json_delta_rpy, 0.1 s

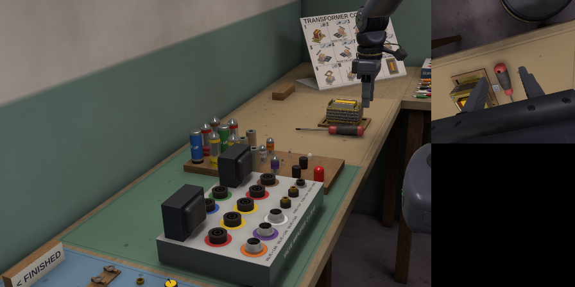R 324 -332 917, 0 -1 -100, -2 100 -1, 54. Base. Camera 98 1006 1329, 44 -82 -37, -89 -45 -7

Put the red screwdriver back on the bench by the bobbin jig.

{"done": true}
